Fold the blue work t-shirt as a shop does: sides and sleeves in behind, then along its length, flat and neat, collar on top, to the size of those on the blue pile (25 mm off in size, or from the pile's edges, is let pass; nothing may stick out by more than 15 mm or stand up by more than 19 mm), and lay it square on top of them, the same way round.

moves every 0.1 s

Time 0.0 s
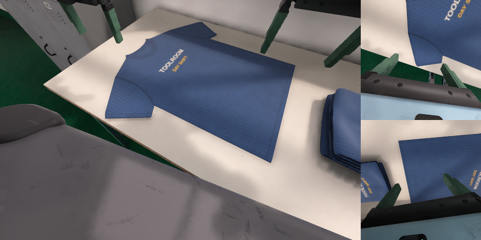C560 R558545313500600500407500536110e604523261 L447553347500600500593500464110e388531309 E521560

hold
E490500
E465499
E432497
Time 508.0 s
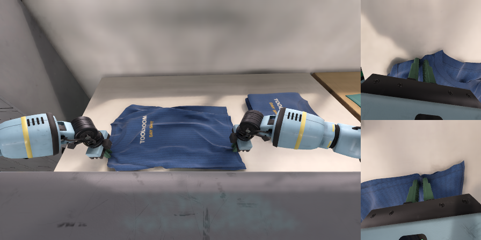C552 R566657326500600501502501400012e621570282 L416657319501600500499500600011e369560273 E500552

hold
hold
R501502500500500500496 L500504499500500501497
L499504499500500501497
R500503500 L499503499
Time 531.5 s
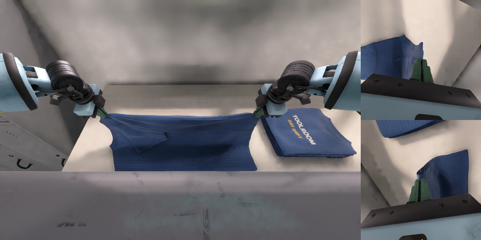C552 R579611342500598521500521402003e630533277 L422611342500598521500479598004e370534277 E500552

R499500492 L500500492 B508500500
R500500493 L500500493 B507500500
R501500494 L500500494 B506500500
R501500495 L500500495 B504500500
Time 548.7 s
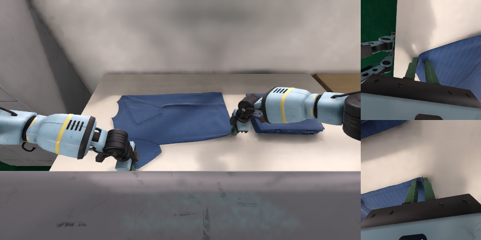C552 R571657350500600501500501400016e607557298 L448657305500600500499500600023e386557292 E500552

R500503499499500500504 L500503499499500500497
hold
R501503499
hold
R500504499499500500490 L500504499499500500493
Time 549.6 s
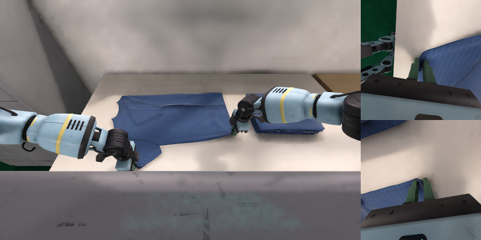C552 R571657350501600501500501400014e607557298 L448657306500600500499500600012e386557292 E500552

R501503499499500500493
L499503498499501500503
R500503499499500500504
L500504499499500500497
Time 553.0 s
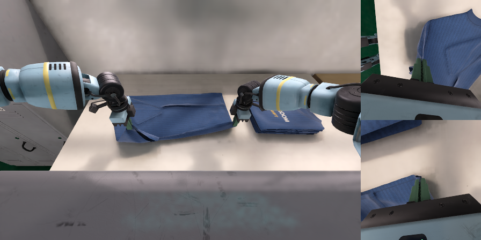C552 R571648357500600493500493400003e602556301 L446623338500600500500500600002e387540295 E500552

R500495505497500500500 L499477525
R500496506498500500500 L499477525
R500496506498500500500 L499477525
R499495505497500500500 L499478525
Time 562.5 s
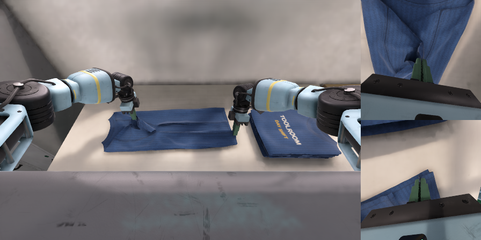C552 R568650343500592461500461408003e595560303 L440645366500600493500507600002e411559306 E500552

R500506503496500499500 L499513507499500500500
R500506502496500500500 L499513507499500500500
R500506502495500500500 L499514507498500501500
R500505503495500500500 L500513506
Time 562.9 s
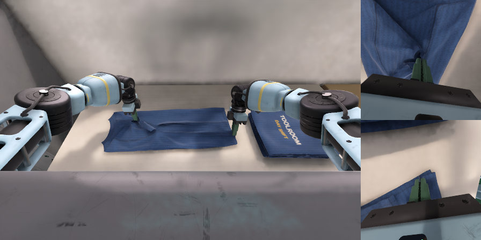C552 R568652344500589455500455411003e588565305 L440651369500600490500510600002e420565307 E500552

L501508503499500500500
R500501500
hold
L500500500
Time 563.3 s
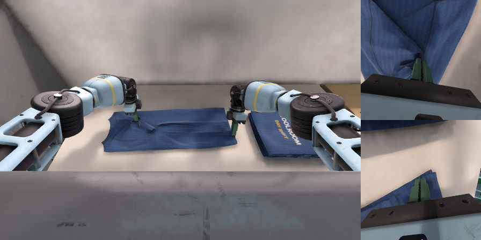C552 R568653345500588453500453412003e585567305 L440653370500599489500511599002e424567307 E500552

hold
hold
L499500504503500500500
L499500508506500500500
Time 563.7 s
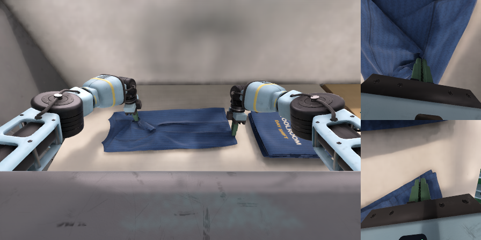C552 R568653345500588453500453412003e585567305 L440653370500599490500510599002e423567307 E500552

R499500501 L499501509507500500500
R499501501500500500514 L499501509507500500515
R500501500500500500506 L499501506504500500506
L500500502
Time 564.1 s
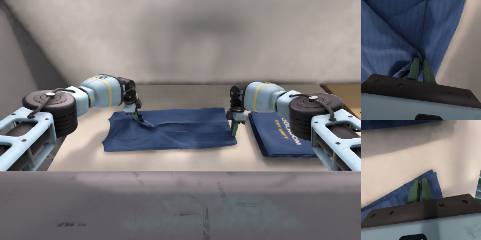C552 R568654345500588453500453412007e585567305 L440653374500600500500500600013e420566307 E500552

hold
hold
hold
R499500500500500500509 L500500500501500500509
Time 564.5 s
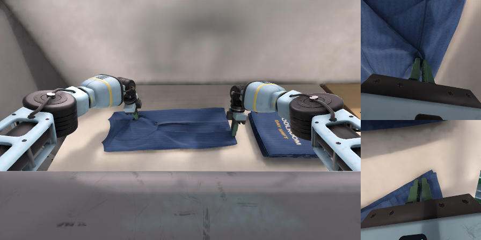C552 R568653345500588453500453412007e585567305 L440653374500600500500500600007e420566307 E500552

hold
L500500500500500500500
hold
L500501500
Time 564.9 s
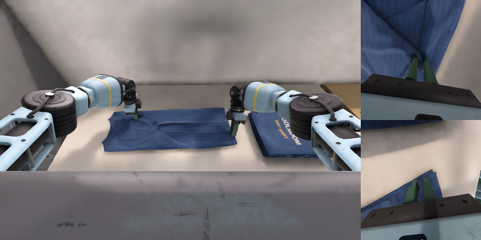C552 R568653345500588453500453412016e585567305 L440653374500600500500500600016e420566307 E500552

hold
hold
hold
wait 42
R500500500500500500508 L500500500500500500508
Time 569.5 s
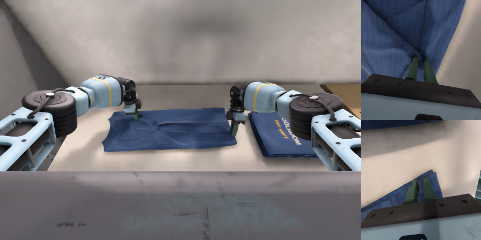C552 R568653345500588453500453412019e585567305 L440653374500600500500500600016e420566307 E500552

hold
hold
hold
R500500501 L500500501
R501499505504500500500 L500500505504500500500
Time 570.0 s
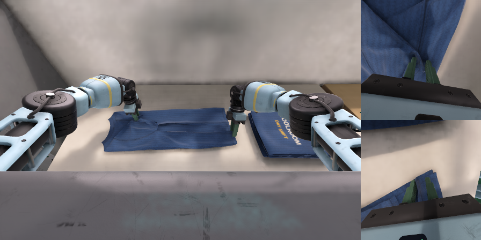C552 R568653345500588453500453412024e585567305 L440653375500600500500500600024e420566307 E500552

R500499510507500500503 L500500509508500500500
R501498512509500500500 L499500512509500500503
R500496512510500500503 L500498511509500500506
R501485511513500500500 L500487508506500500500
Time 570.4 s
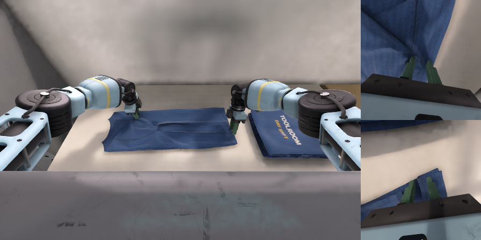C552 R568653350500593465500465407030e589564305 L440653379500599512500488599030e417565306 E500552

R500474508515500500500 L500474504503500500500
R500466501515500500500 L505469490499500500500
R501465494512500500500 L509471475495500500500e479471498
R501464491510500500500 L511471468492500500500
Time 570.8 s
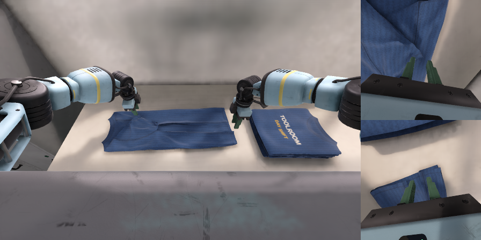C552 R568641351500599483500483401030e605549301 L441643377500599513500487599030e409555306 E500552

R500465491510500500500 L512471467491500500500
R500477494506500500500 L509481477494500500500
hold
L500500498
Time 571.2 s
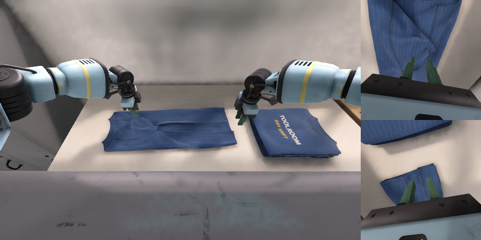C552 R569629348501600495500495400030e612542297 L445633366500600504500496600030e404548305 E500552

hold
hold
hold
hold
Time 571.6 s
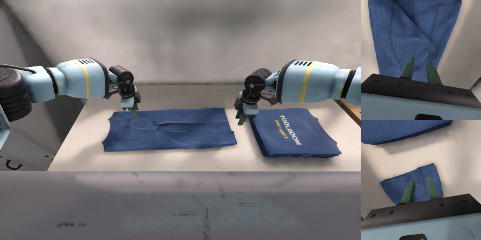C552 R569629348500600494500494400030e612542296 L445633365500600504500496600030e404548305 E500552

hold
R501500500
hold
hold
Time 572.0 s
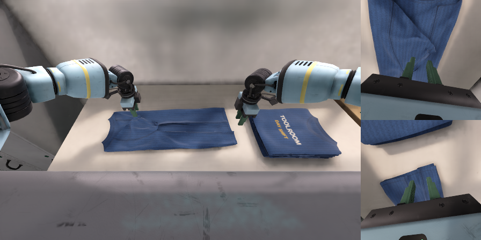C552 R569629348500600494500494400030e612542296 L445633365500600504500496600030e404548305 E500552

hold
R494495504501494501500 L509496497499506500500
R488490508501488501503e492493505 L519491494499513501503
R486487510501487501500 L523488493500515501500
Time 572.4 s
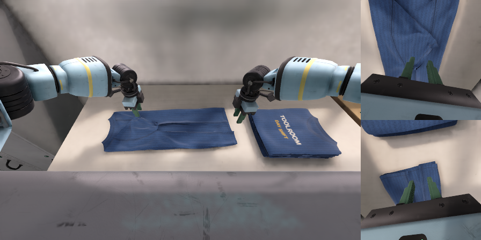C552 R566627350500600495511495401033e611541297 L450631364499600503512497599033e405547305 E500552

R487488510501487501500 L522489492500515501500
R486488510501486501500 L522490491499515501500
R486488510502486501500 L522489492499515501500
R486487510502487501500 L522488493499515500500
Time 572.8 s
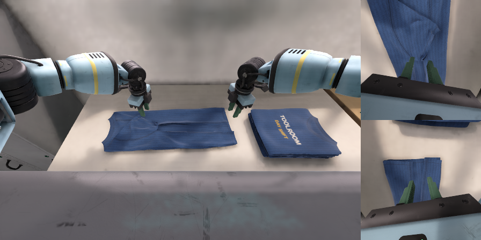C552 R560621355499600497531498405033e606539300 L460626360499600503534498594033e409544307 E500552

R487488510501487500503 L522489492499515500503
R487487510501487500500 L521489492499515501500
R486488510501486501504 L522489492500515501500
R486488510501486501500 L522488492500515501500
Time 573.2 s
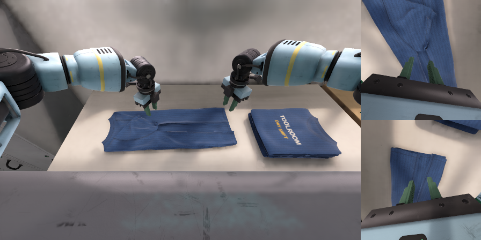C552 R554616359499600498550499413033e602538302 L469621357498600502554499584036e413541308 E500552

R486488509501487501505 L522489492499515501500
R487487510502487501500 L522489493499515500500
R486488510502487501500 L522489493499515500503
R486488510501487501500 L521489492500515501500
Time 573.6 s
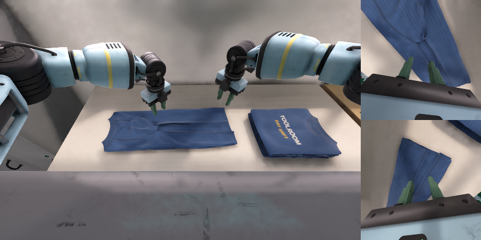C552 R548611363497600500566502425038e597537305 L479616354497600501572501569039e418539309 E500552

R486487510501486501503 L521489492500515501500
R487488510501486500500 L522489492499515501500e516491503
R486488510501487501500 L523489492499515501500
R487488509501487501500 L522489493499514501500
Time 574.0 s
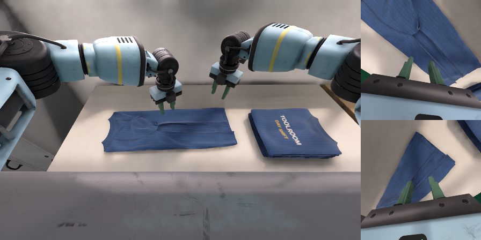C552 R542605367496600501580504440041e591536307 L488611350496600501586503551039e425536310 E500552

R487487510502487501500 L521488493499515500503
R486487510502487501500 L522489492499515500500
R486488510501487501504 L521489492500515501500
R486488510501486500500 L522489492500515501500
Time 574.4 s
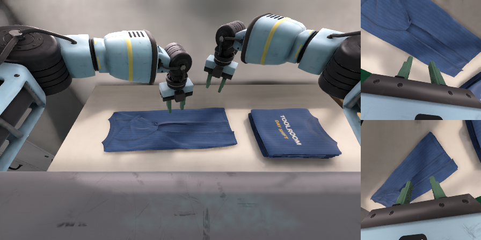C552 R536600372494600502590506457045e585535308 L497606346495600502595504531042e432534311 E500552

R486488510501486500500 L522489493499515501500
R486487509501487501500 L522489493499515501500
R487489509501488501500 L521489492500515500503
R492493505501492501500 L522489492500514500500
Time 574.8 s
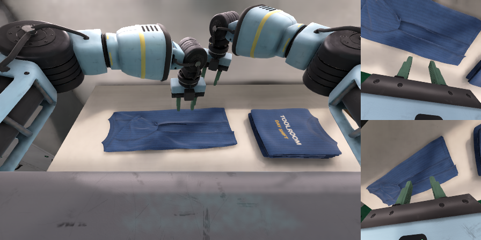C552 R530595376493600502597507475045e577534310 L507601343495600502599505509045e439532311 E500552

L521489492499515501500
L522489492499515501500
L523489493500515501500
L522489493500515501500
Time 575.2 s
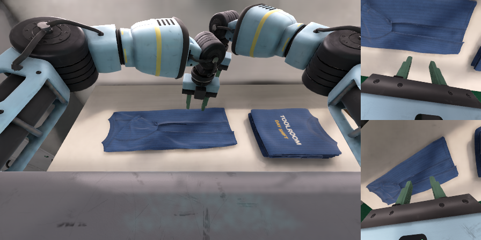C552 R530595376493600502597508476045e577534310 L516597340493600502599507486045e447531310 E500552

L520489493499514500500
L512493495499509500500
hold
hold
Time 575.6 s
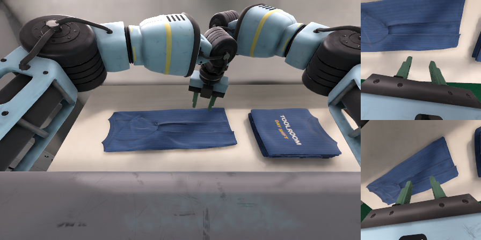C552 R530595376493600502597508476045e577534310 L521594338493600502597507475045e452530309 E500552

hold
hold
R500501500 L501501500
R500509501499500500500e501506503 L501508500499500500500e500508504
R500520500498500500500e506517509 L500518500e497520511
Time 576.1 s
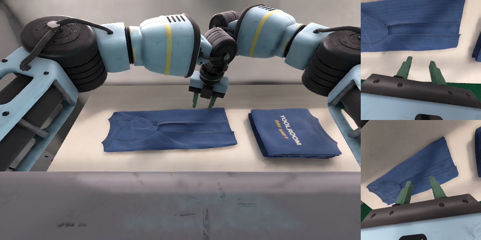C552 R530595375492600502597508476045e577535310 L521595338493600502597507475045e452531309 E500552

R500530500e513527513 L499527500498500500500e494531518
R500529501499500500500e517529513 L500527501e493534519
R501524500e516528512 L500524501e494532517
R500518499e514526510 L500519500e495528514
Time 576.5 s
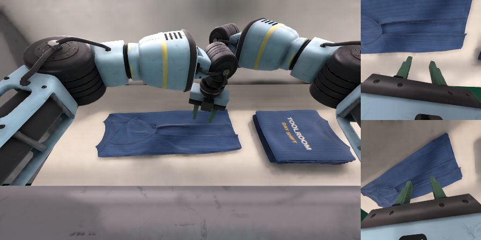C552 R530600366493600499597507476045e583540306 L521599328493600499597506475045e450538307 E500552

R500515500501500500500e512525508 L500517499e496526512
R500516500e510525507 L500517500e497526511
R500517500501500500500e509526507 L500517501501500500500e497526510
R500516501e508526506 L499517501e498526509
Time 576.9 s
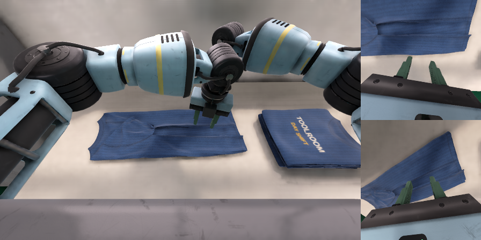C552 R530596356493600500597507476045e587538300 L521596319494600501597506475045e448537303 E500552

R500516500e506527506 L500517500501500500500e498526508
R500513500501500500500e506527505 L500514500e499525507
R500508501e505524504 L500509500501500501500e500521505
R500501501501500500500e502514502 Le501511503
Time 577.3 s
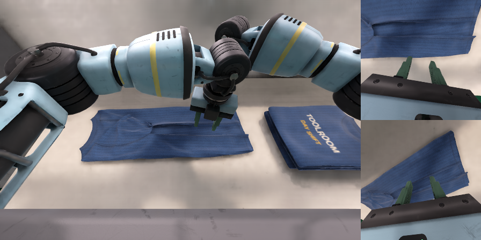C552 R530592352493600501597507476045e590540297 L521591314494600501597507475045e447537301 E500552

R500498500e501505500 L500500500501500500500
hold
hold
hold
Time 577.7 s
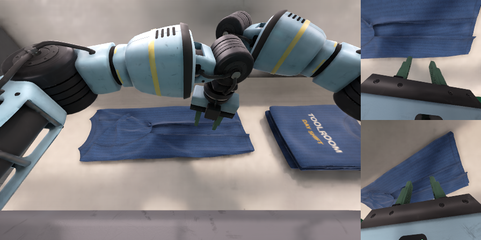C552 R530589351493600502597508476045e590539297 L521589314493600503597507476045e447536301 E500552

hold
B500498501
B499495503
B498492505
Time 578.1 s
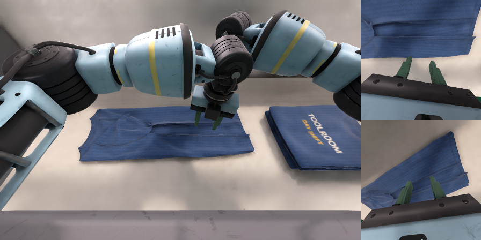C552 R530589351493600502597507476045e591539297 L521589314493600503597507476045e448536300 E500552

B498488507
B498484509
B497481510
B497478512
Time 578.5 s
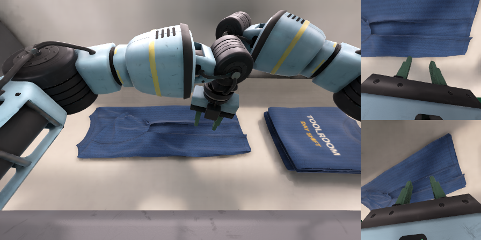C552 R530589351493600502597507476045e590539297 L521589313493600503597507476045e448536300 E500552

B497474514
B496471516
B495469517
L501500500 B495468519
